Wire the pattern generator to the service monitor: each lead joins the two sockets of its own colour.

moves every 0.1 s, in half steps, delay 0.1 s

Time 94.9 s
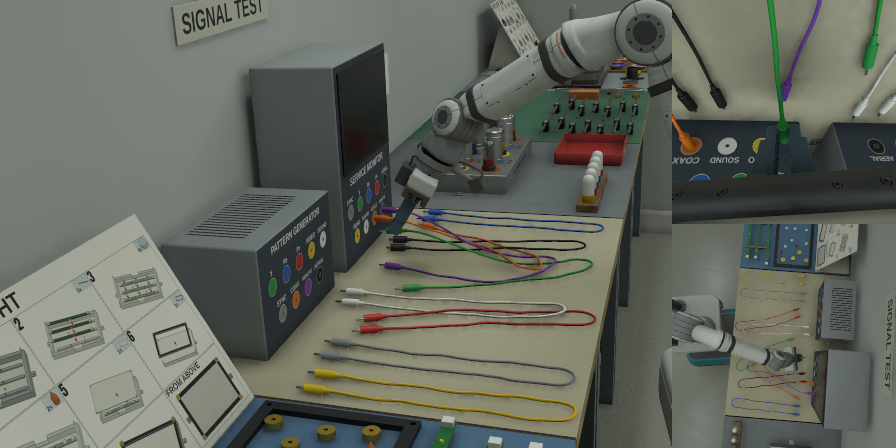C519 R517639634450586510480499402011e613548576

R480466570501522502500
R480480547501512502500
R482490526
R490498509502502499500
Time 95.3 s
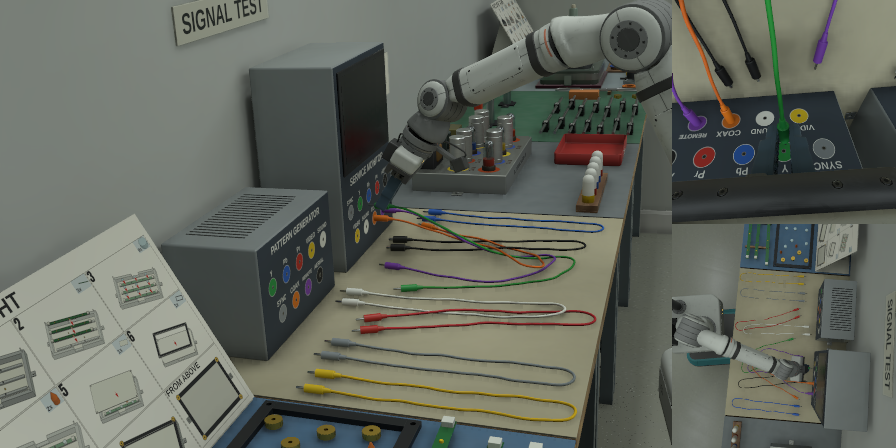C519 R512633647451585516467499405011e610551581

R497498503
hold
hold
hold
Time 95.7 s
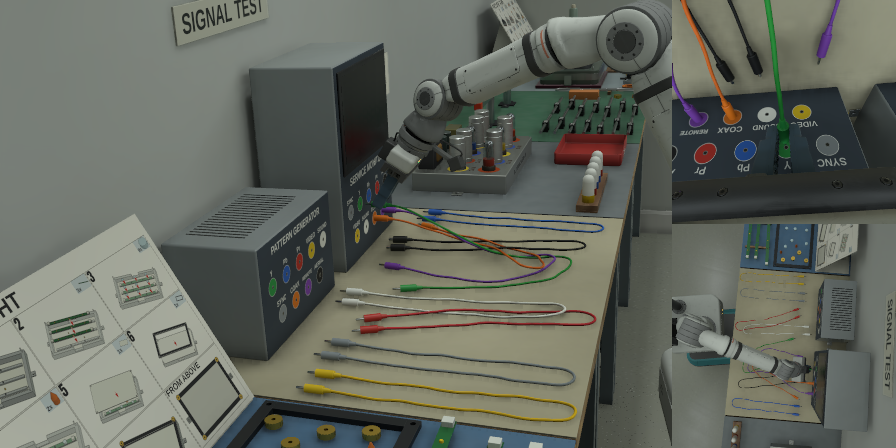C519 R511633647451585518467500406011e609551582

hold
R494500502
R490500503
R487500504
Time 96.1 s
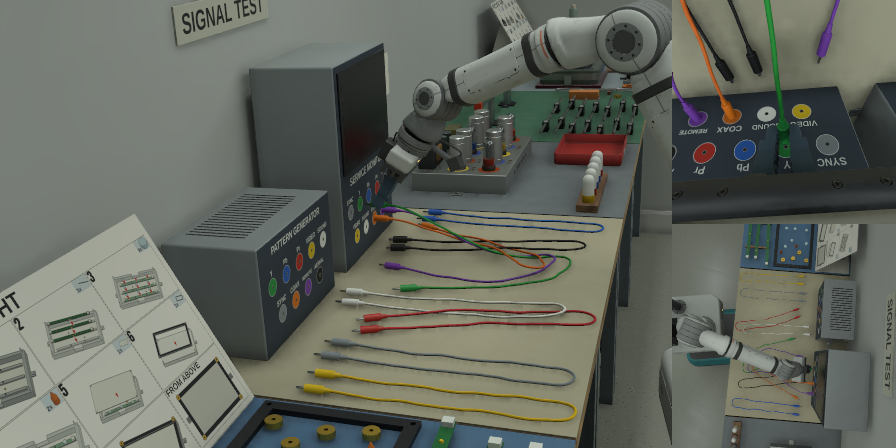C519 R511633648451585518467500406011e608552582

R487498504
R485498504
R485500504
R481500505
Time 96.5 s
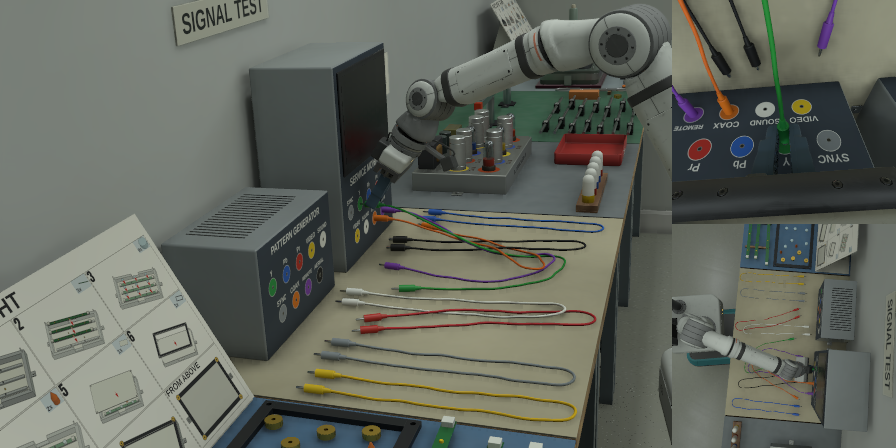C519 R508633648452586518466500406011e606553583

R479500506
R481500505
R477500506
R479500506
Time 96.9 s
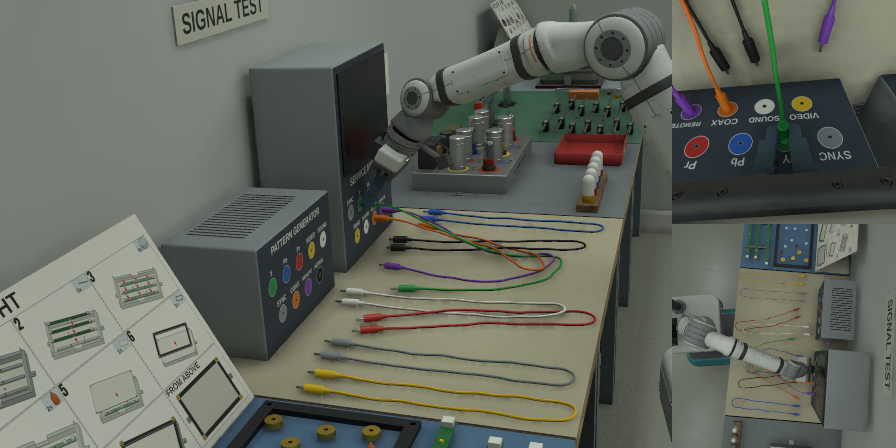C519 R506633649453586517467500406011e604554584

hold
R494500502
R499500498
R501500498
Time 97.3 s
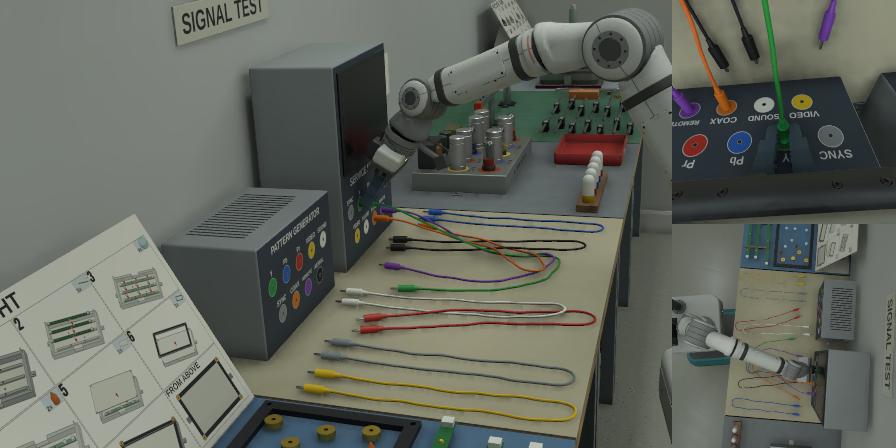C519 R506633649452586517467500406011e604555584

hold
R501500498
hold
R501500498498500501512
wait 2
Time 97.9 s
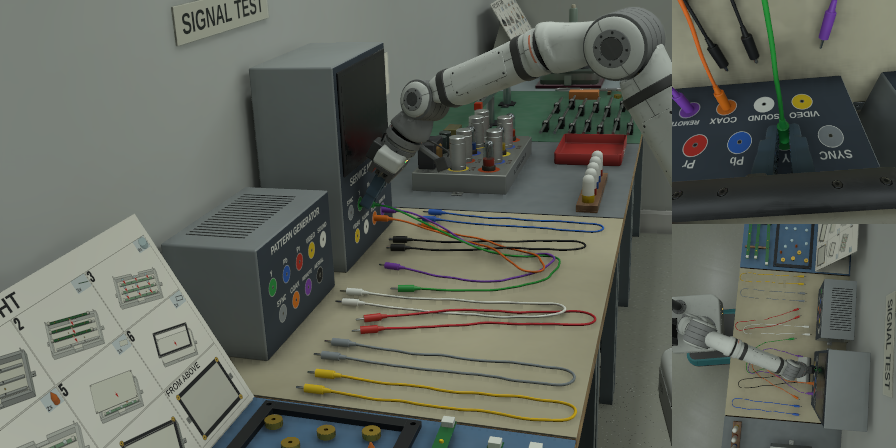C519 R506633649451585518466500406011e604554584

R501500498500498500500
hold
hold
hold
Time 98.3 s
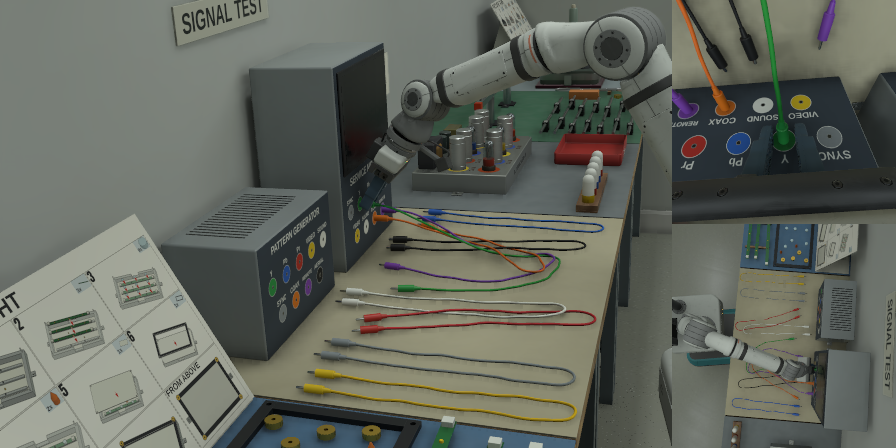C519 R506633649451585517467500406023e605554584

hold
R506492498
R511482495
R519472485
R521470471
R522480452500498500500
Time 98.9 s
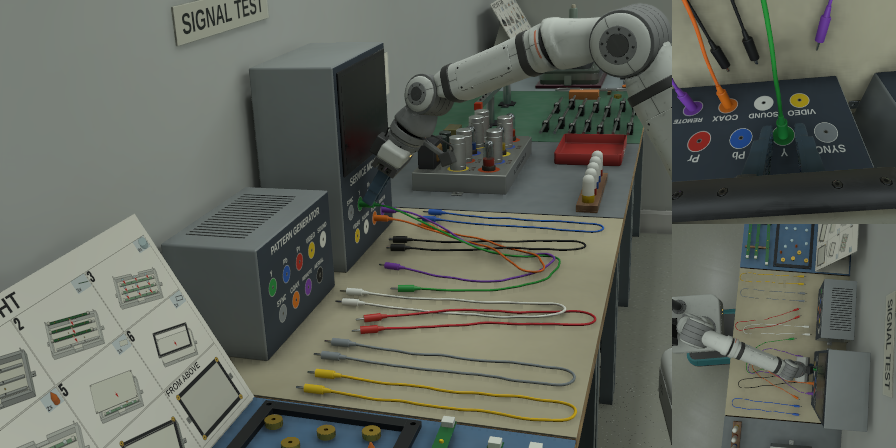C519 R508630648451585517467500406023e607552582

R522496438499496498500
R521520426499496498500
R520538416499496498500
R520552414499496498500
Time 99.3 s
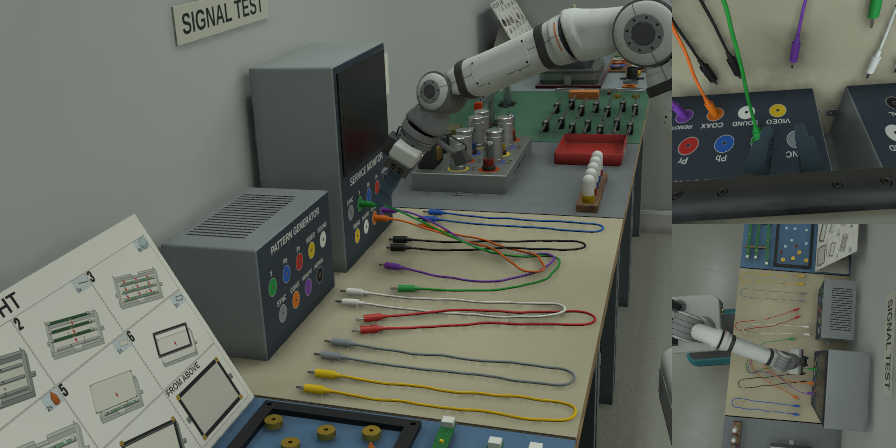C519 R513629635451586516469500405023e613548575

R520558416498494499500
R519560418
R519556420500496500500
R518550429499496498500
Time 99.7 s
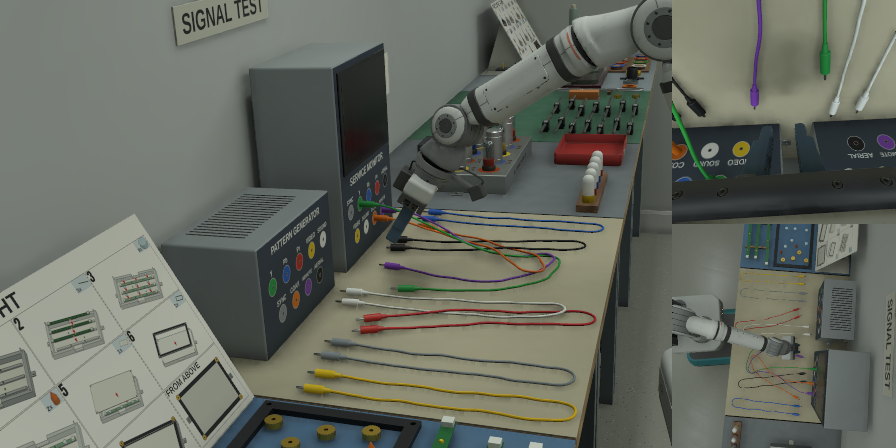C519 R517641617451586514472500404023e617545568

R513540442
R508528462
R506516476500498500500
R503508489
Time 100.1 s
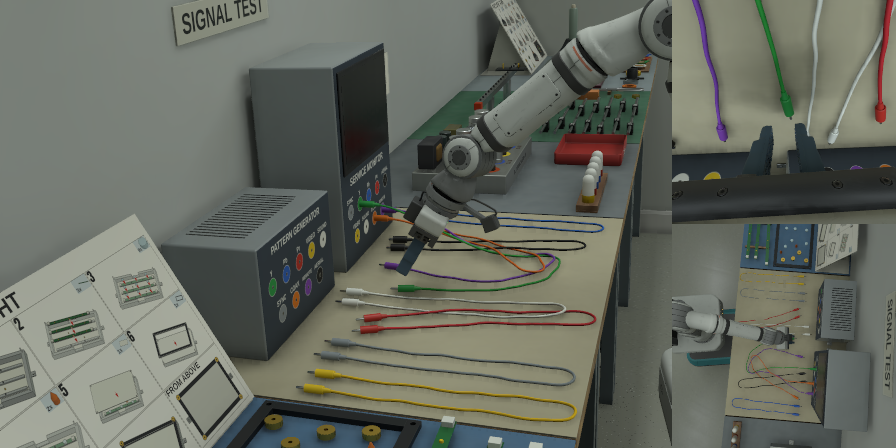C519 R520649605452587513473500404023e618545565

hold
R500500500
hold
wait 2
R500506500500496500500
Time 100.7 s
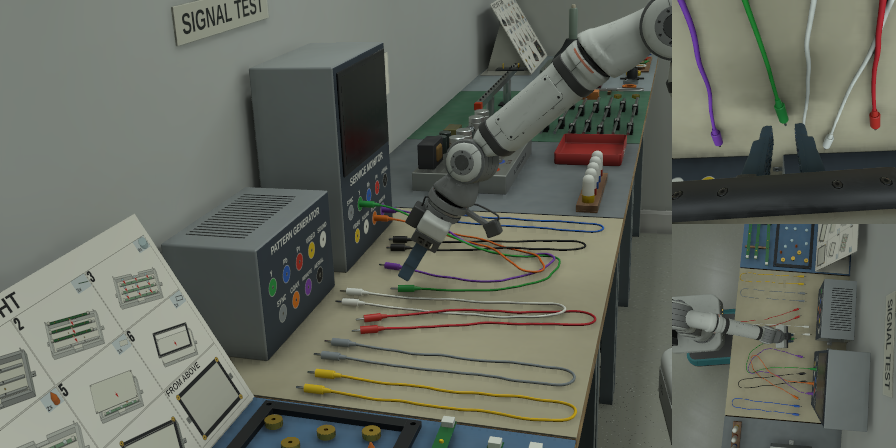C519 R520650604452587513474500403023e618545565

R501512502500492500500
R501524502500490500500
R501528502500488500500
R501526502500488500500
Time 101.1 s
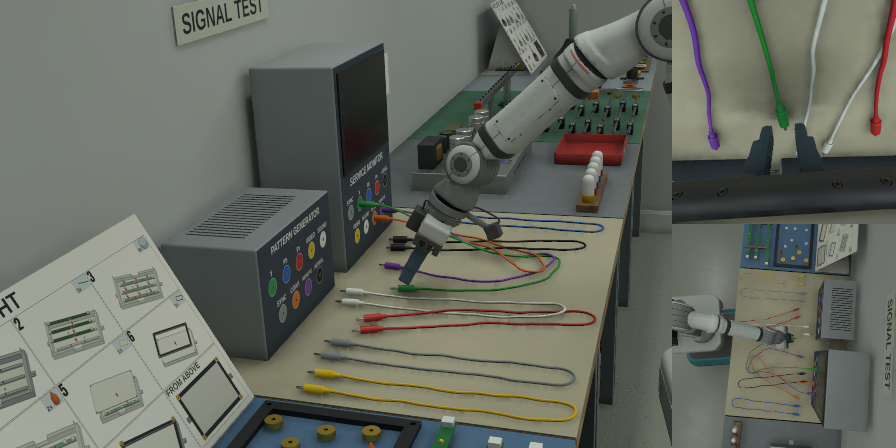C519 R520653604451587511479500402023e616545566

R501518502500492500500
R500508500500496500500
hold
hold
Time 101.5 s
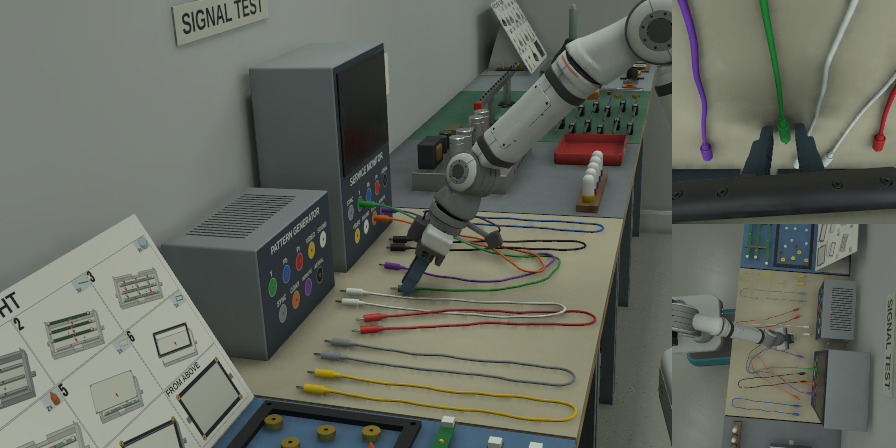C519 R520657604450587508485500401023e614546568

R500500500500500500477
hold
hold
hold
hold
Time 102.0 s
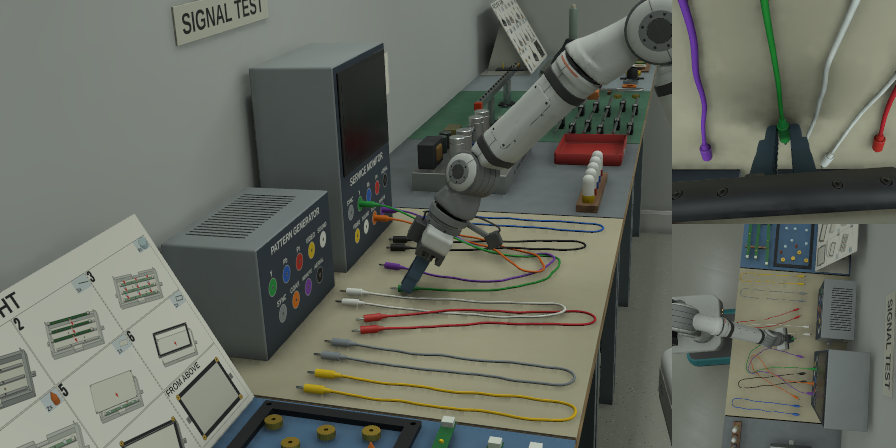C519 R520657604450587507485500401012e614546568

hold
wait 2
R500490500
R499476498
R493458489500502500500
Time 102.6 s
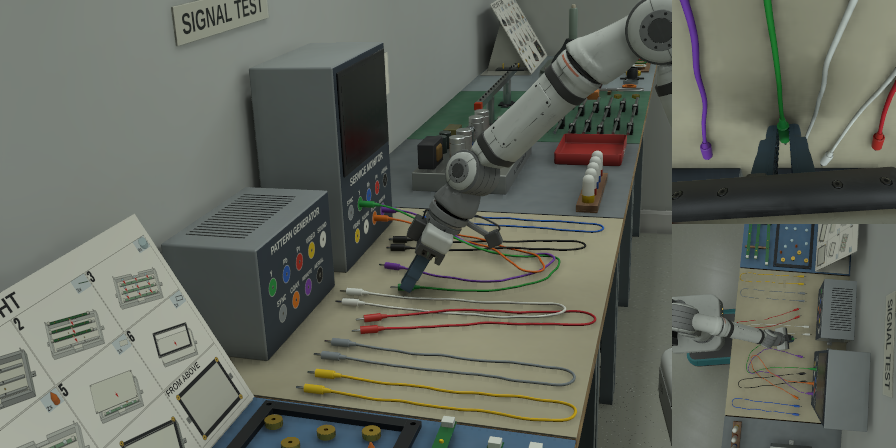C519 R520656604451587507485500401011e614546568

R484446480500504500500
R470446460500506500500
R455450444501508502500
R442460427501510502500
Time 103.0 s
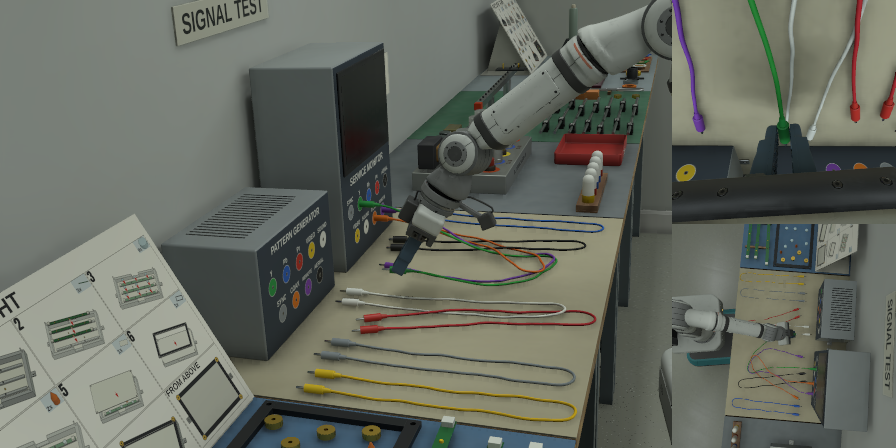C519 R516645598451587509482500402012e618544564

R436468418499510502500
R433474415498510501500
R433478415498510501500
R431478415499510502500
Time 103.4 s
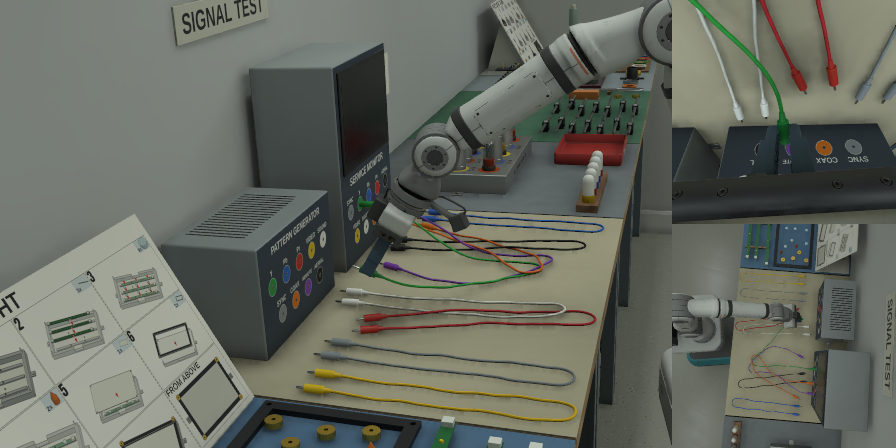C519 R502639581451586513475500403011e614545559

R431480415499510502500
R433480415501510502500
R435480416501508502500
R441482429
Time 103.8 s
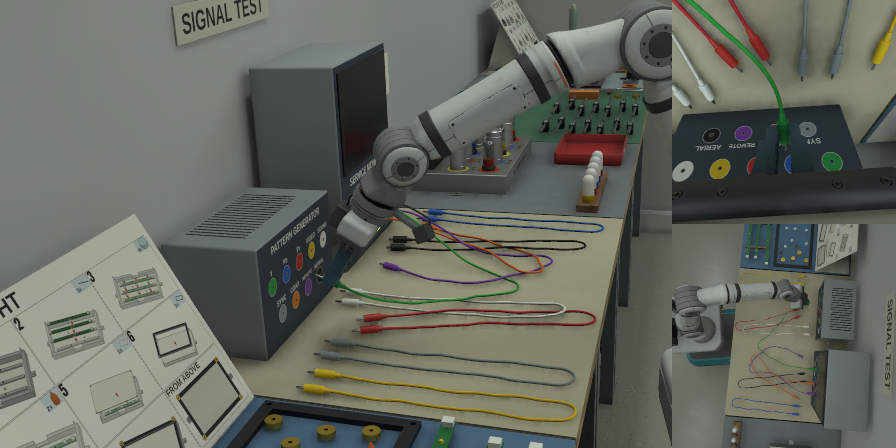C519 R488635563451586517468500405011e604549553

R448486446498502501500
R460492469
R473498487
hold
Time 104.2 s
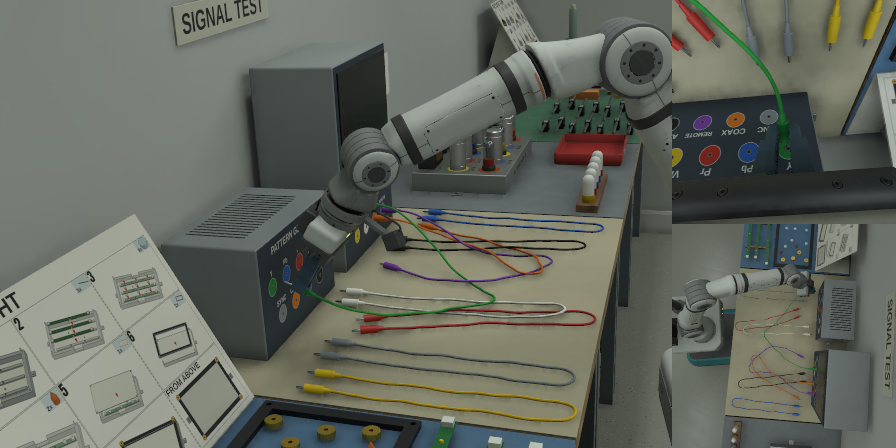C519 R478632553452586517466500406011e596553549

hold
R500498500
hold
hold
R497504503
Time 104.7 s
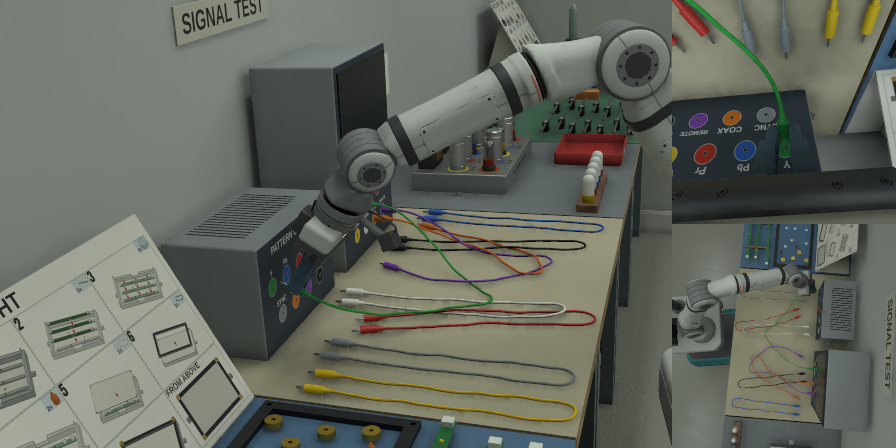C519 R477632553452586517466500406011e594554549

R491510505
R487512506
R489510505
R491506505
